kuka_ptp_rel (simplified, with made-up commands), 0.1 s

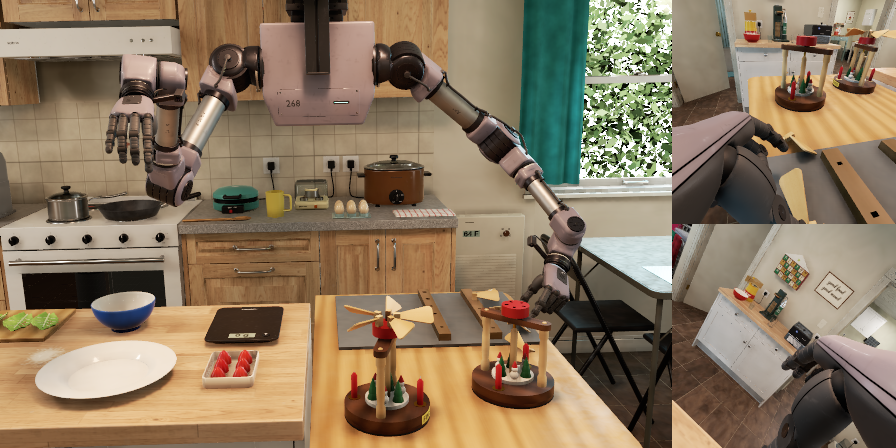R joints 26 24 125 29 -95 8, 549 -320 1351, 25 4 -97, 95 16 26, 96, tips 15 -12 123, 26 105 124, 5 106 125, -16 106 122, -40 102 103. L joints -24 51 57 137 -51 -63, 218 514 918, 3 -60 -80, -100 -6 0, 57, tips 16 2 124, 25 -96 126, 5 -44 74, -11 -40 66, -27 -38 59. Torso joints 787. Base. Camera 1737 12 1485, -98 1 -21, 2 100 -2

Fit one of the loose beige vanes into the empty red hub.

L: PTP_REL {A1 -0.05, A2 0.01, A3 0.02, A4 0.03, A5 0.01, A6 -0.02}
